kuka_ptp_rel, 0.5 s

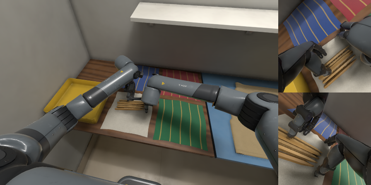R joints 67 28 -81 83 -145 66 -98, 556 48 15, 1 0 -100, 100 1 1, 96, tips 17 -13 121, 29 106 123, 6 108 124, -13 41 67. L joints 35 29 -35 85 43 -95 38, 562 160 33, -57 -3 -82, -82 1 57, 50, tips 17 -14 124, 27 -79 125, 6 -80 124, -13 -40 67. Torso joints 677. Base. Head 11 50. Camera 123 15 627, 63 13 -77, 20 -98 0

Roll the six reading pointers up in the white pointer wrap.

R: PTP_REL {A1 0.07, A2 -0.22, A3 0.07, A4 -0.62, A5 0.17, A6 -0.27, A7 -0.33}
R: SET_middle({middle_x 0.0, middle_y -1.3, middle_z 0.2})
L: PTP_REL {A1 0.43, A2 -0.23, A3 -0.11, A4 -0.89, A5 0.05, A6 0.30, A7 -0.27}
L: GRIP(53.7)
L: SET_index({index_x 0.0, index_y 0.0, index_z -1.0})
L: SET_middle({middle_x 0.0, middle_y -1.6, middle_z 1.0})
